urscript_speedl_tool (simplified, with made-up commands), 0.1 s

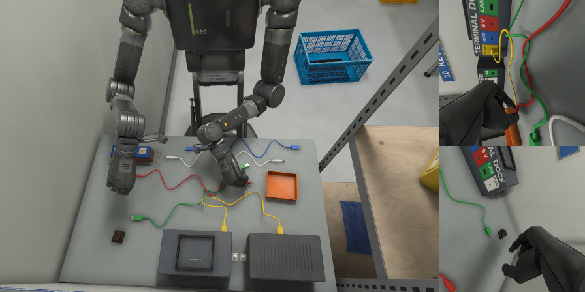R -330 776 266, -49 87 -8, 17 0 -99, 15, tips 15 26 125, 15 68 126, 6 43 74, -10 40 66, -21 39 59. L 70 877 312, 72 69 -9, 8 4 100, 0, tips 14 -37 125, 16 -58 127, 6 -44 68, -10 -41 60, -21 -40 55. Base. Camera 901, -2 89 46, 100 3 0

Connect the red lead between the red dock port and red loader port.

right: speedl(in_tool([0.000, 0.000, 0.000, 0.00, 0.00, 0.00]), a=5)
right: rq_move(215)
right: set_thumb([0.000, 0.000, 0.000])
right: set_index([0.000, 0.000, 0.000])
right: set_middle([0.000, 0.000, 0.000])
right: set_ring([0.000, 0.000, 0.000])
right: set_little([0.000, 0.000, 0.000])
left: speedl(in_tool([-0.011, 0.031, -0.009, 0.41, 0.16, 0.42]), a=5)
left: rq_move(255)
left: set_thumb([-0.001, 0.014, 0.002])
left: set_index([0.000, 0.000, 0.000])
left: set_middle([0.000, 0.000, 0.000])
left: set_ring([0.000, 0.000, 0.000])
left: set_little([-0.003, -0.011, -0.003])
set_base([0.000, 0.000, 0.00])
